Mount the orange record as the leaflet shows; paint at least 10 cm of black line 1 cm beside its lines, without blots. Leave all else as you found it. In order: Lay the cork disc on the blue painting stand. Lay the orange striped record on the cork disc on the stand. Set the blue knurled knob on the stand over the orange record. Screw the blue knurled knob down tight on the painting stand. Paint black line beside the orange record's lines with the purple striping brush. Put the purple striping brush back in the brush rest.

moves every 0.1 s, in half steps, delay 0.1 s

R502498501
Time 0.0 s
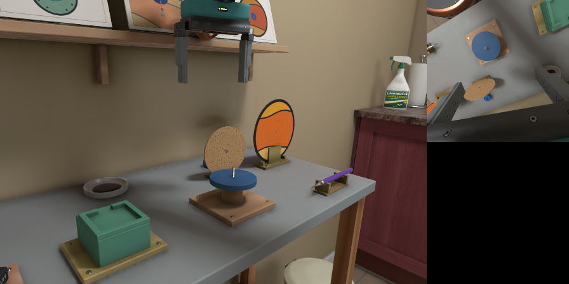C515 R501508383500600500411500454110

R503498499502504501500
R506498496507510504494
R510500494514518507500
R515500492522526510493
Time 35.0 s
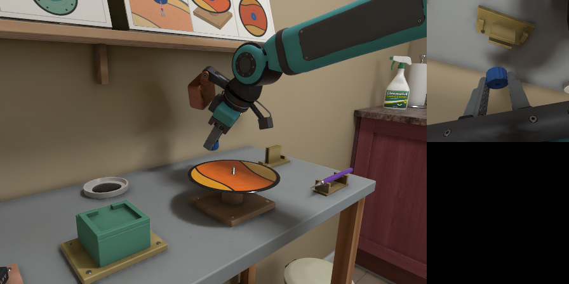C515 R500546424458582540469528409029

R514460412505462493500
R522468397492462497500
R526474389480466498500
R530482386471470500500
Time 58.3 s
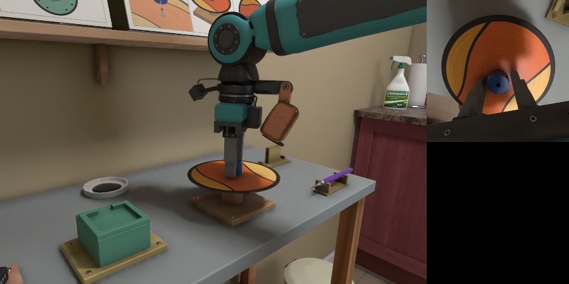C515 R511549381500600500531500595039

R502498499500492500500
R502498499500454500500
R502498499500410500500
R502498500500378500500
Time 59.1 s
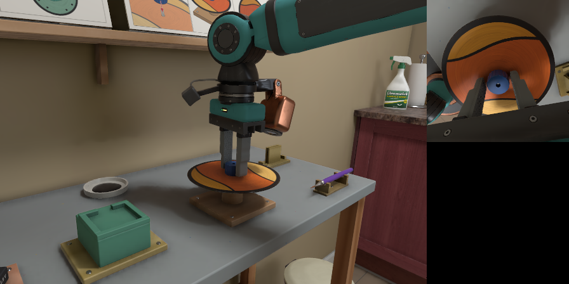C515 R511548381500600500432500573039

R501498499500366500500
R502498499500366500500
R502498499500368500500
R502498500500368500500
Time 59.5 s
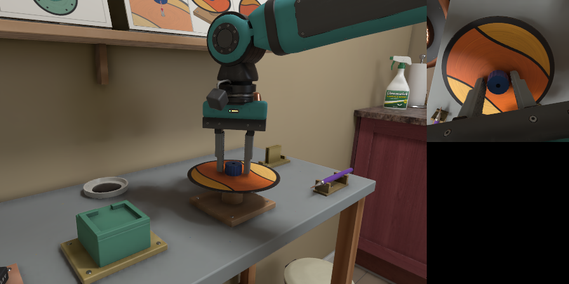C515 R511549381501600500400501498039

R502498498500368502500
R502496498500366502500
R503496499499366502500
R503498500500366500500
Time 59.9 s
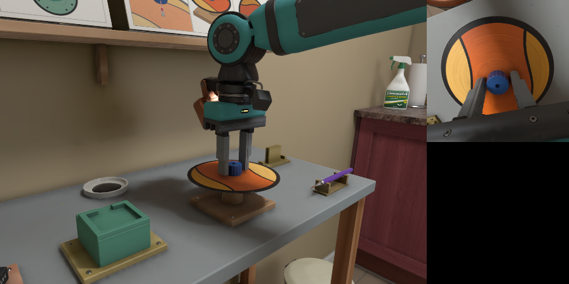C515 R511548381500600500434500425039

R501498499500366500500
R502498499500366500500
R502498499500368500500
R502498500500368500500
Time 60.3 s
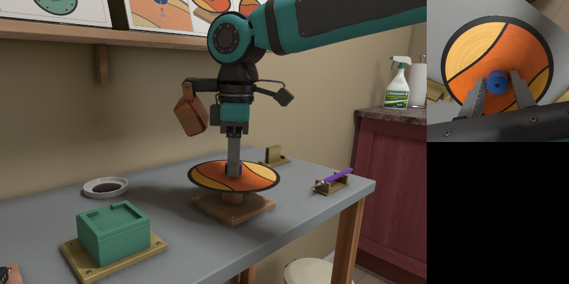C515 R511549381501600500511500401039

R502498498498368500500
R503498499498366499500
R503498499500366500500
R503498500500366500500
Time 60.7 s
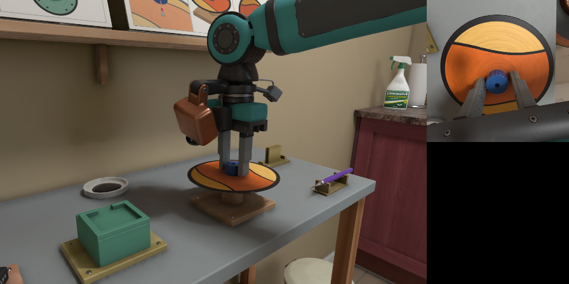C515 R511549381501600500581500441039

R502496499500366500500
R502498499500366500500
R502498500498366500500
R502498498498368500500
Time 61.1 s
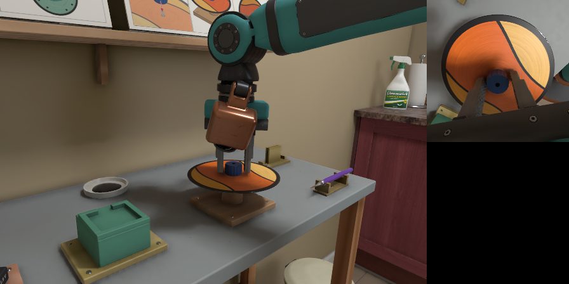C515 R511549381500600500599500510039

R502498498500376500500
R501498498500414500500
R503496500501456498500
hold
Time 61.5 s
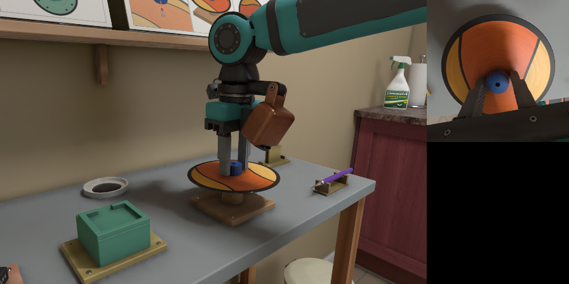C515 R511549381500600500570500571039

R501498499500498500478
R501498499
hold
hold
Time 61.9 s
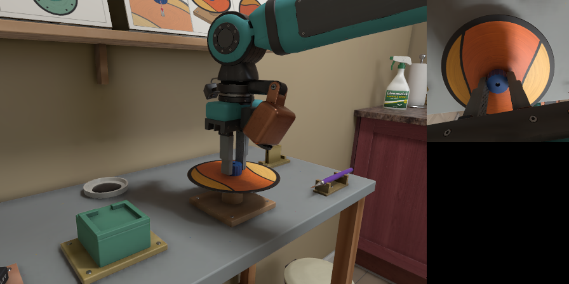C515 R511548381501600500569500572029

R501498499500508500500
R501498499500542500500
R501498499500580500500
R501498499500608500500
R503498499502616501500
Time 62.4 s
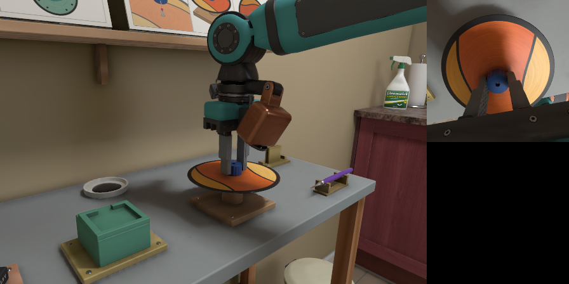C515 R511548381501600500588500548029

R503498499502616501500
R502498498502616500500
R502498500502616500500
R504498499502618500500
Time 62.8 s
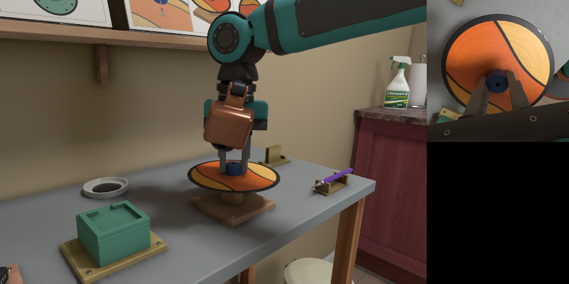C515 R511549381500600500597499477029

R504498499502618499500
R503498498502618499500
R504498499502616499500
R504498498501616498500
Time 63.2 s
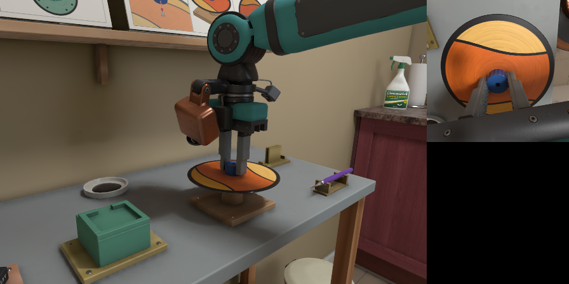C515 R511549381500600500557500418029

R505498498501618498500
R505498498501618498500
R504498499500618498500
R504498498500614498500
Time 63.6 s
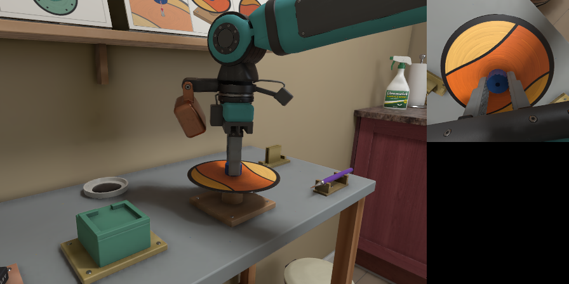C515 R511549381500600500487500401029

R505498497502602498500
R506498498501588497500
R505498497499580498500
R505498496502576499500
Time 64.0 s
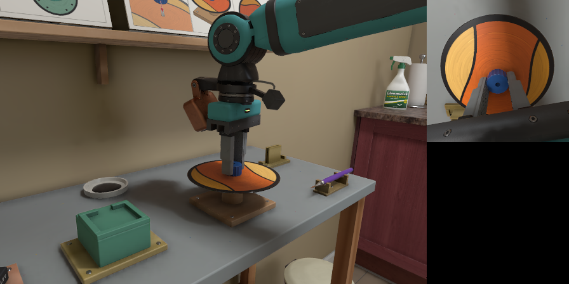C515 R511549381500600500432500427029

R504498496501574499500
R505498496501572498500
R505498496498568499500
R503498497498562499500
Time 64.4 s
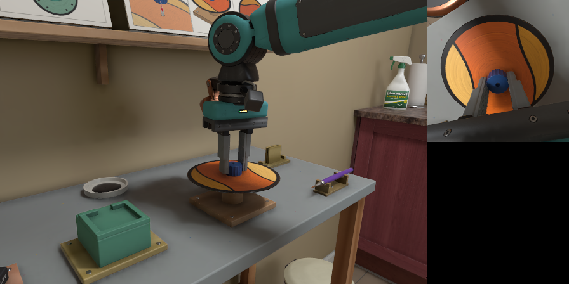C515 R511549381500600501407500463030

R502498501500544500500
R502498500500528500500
R502498500500518500500
R502498500500516500500
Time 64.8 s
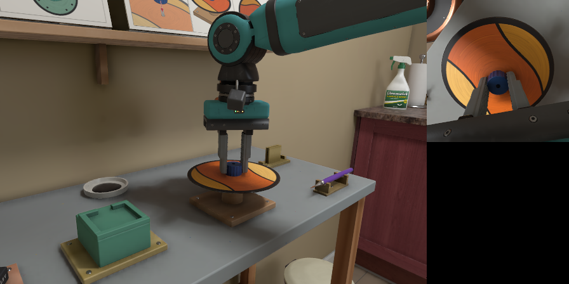C515 R511549381500600500401500487029

R502498500500516500500
R502498500500516500500
R502498500500516500500
hold
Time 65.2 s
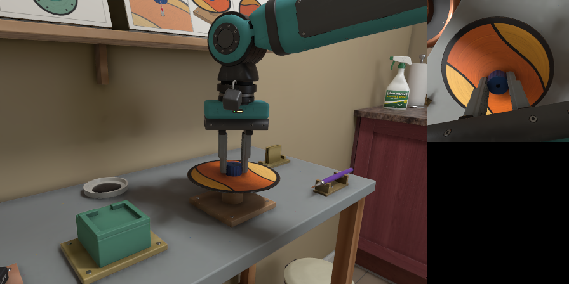C515 R511549381500600500400500493029

R502498500500512500500
R502498500500510500500
R502498500500512500500
hold
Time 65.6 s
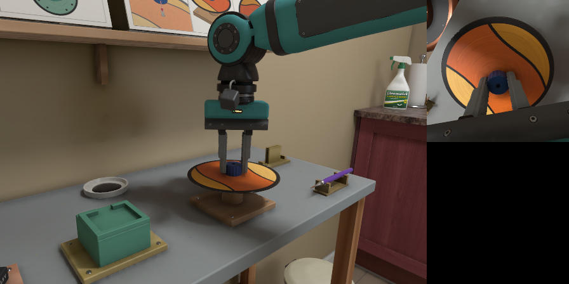C515 R511549381500600500400500497029

hold
hold
R502498500502506500513
hold
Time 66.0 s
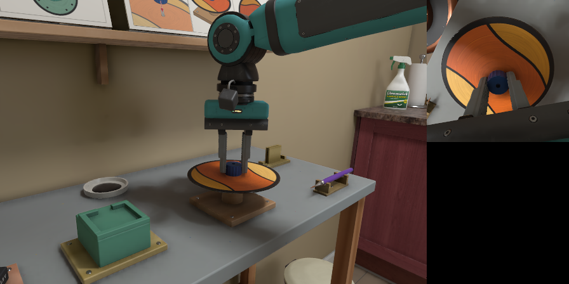C515 R511549381500600500400500499029

hold
hold
hold
hold
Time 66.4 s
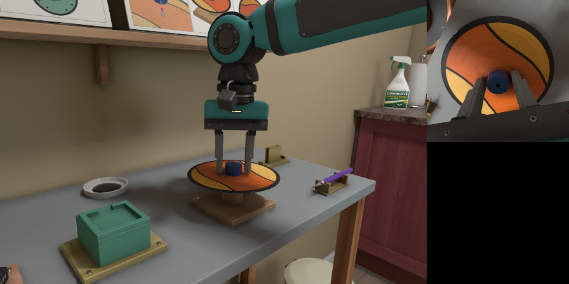C515 R511549381500600500400500501042

R502482498
R504466500
R512454504502490504500
R522456510504480508500
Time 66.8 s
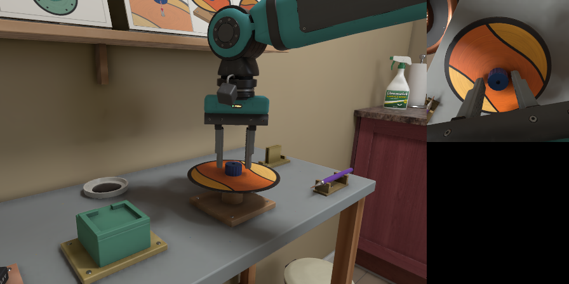C515 R511544381500600501400500500042

R532472516506470512500
R537490517505464516500
R538504521507460517500
R542506520508458517497
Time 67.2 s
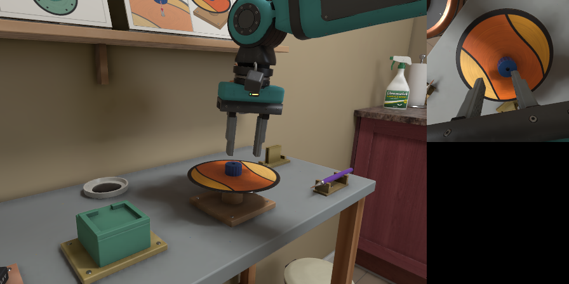C515 R517541385491600503403491479042

R541506521509460516500
R540506519510460517500
R540508518509460518500
R540506518508460518500
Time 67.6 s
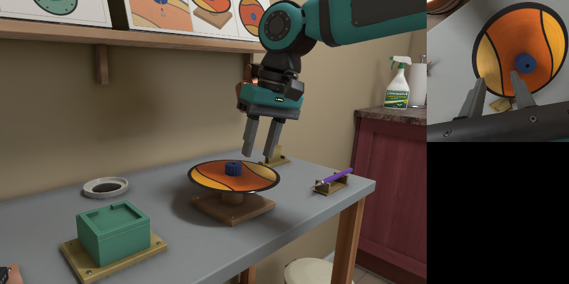C515 R524543388479598504413483454039

R541506517507460517500
R540506518509460517500
R541506517509460515500
R540506517510460517500
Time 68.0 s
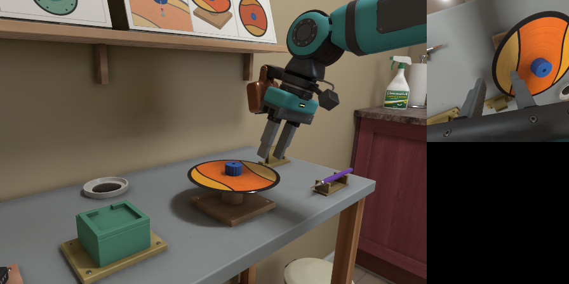C515 R531545392468595502429477433039

R541506516509460518500
R540506516509460517500
R540506517508460517500
R541506516508458517497
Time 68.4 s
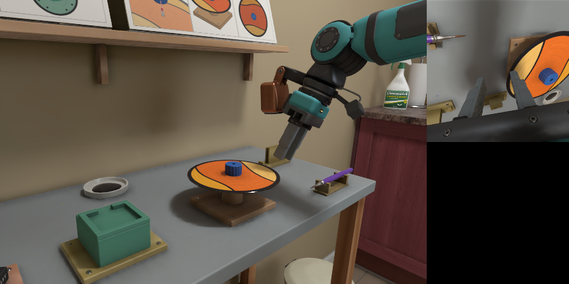C515 R538546395458591497450475417039

R540506516509458516500
R540506515508458516500
R541506515508460516500
R541506515507460516500
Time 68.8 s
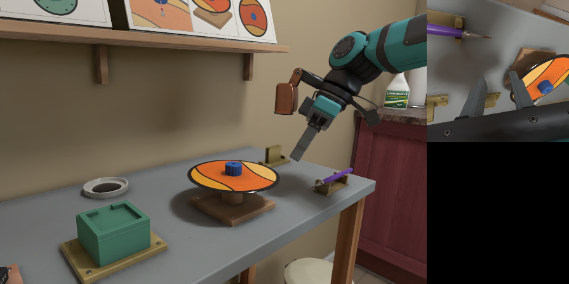C515 R546547398450586490476475406036

R542506515508460516500
R542506515507460517500
R542506515508460517500
R543506513508458515500
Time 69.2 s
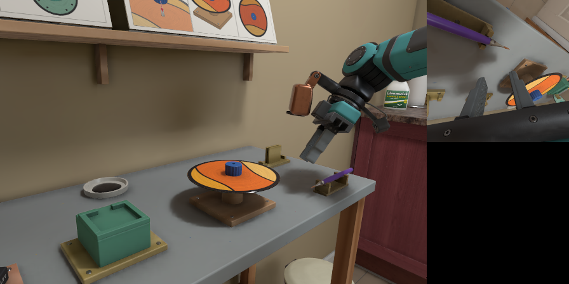C515 R553549401445581481503479402036

R544506514508458515500
R542506515508458516500
R544506514507460516500
R543506512509460515500
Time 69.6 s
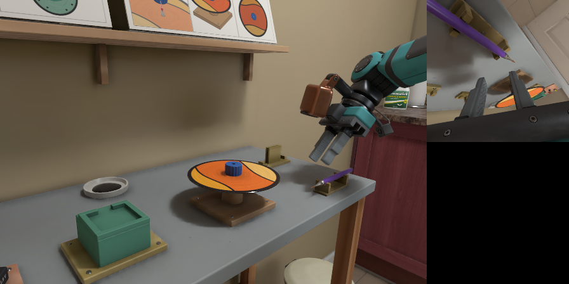C515 R560550403443577472527485405036

R544506513508460515500
R544506512507458516500
R542510512506458516500
R539512510507460515500
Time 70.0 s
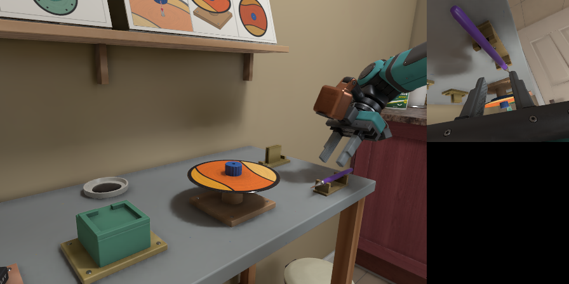C515 R569552406444572459554494416036

R522518501506472511500
R505522491504484506500
R494516487
R495508492500498500500
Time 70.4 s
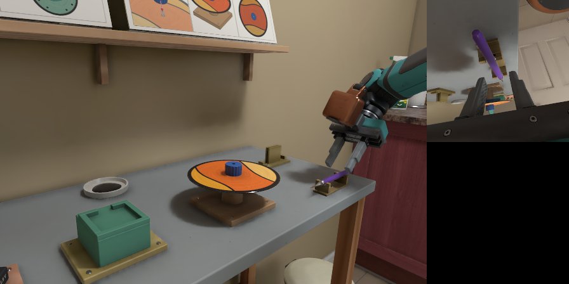C515 R571555406446570454565500424036

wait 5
R499498497
hold
hold
R499498497
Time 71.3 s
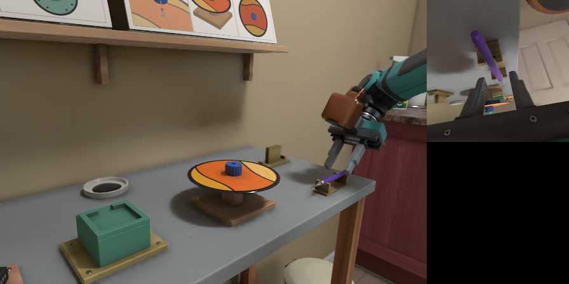C515 R571556406446571454565500424036

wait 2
R492506493500500500495
R484514488500500500491
R479520485
R480520483500500500496
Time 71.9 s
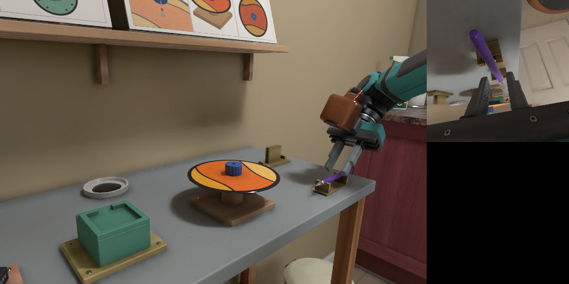C515 R569557405446571454565499424027

R482520484
R486518485
R490512489
hold
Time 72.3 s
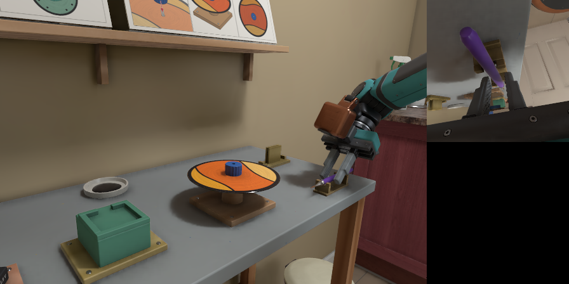C515 R566561402446571454565499424023

hold
R501498498500500500477
hold
hold
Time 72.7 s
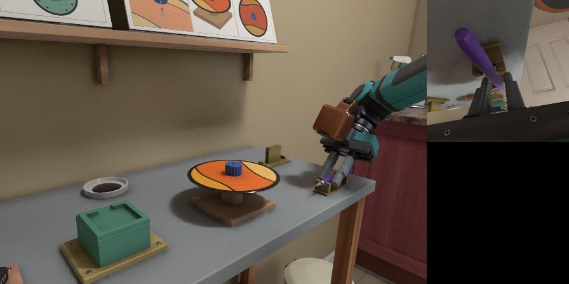C515 R565562402446570454565499424010

hold
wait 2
R501484498
R496468500
R473450498505506499500
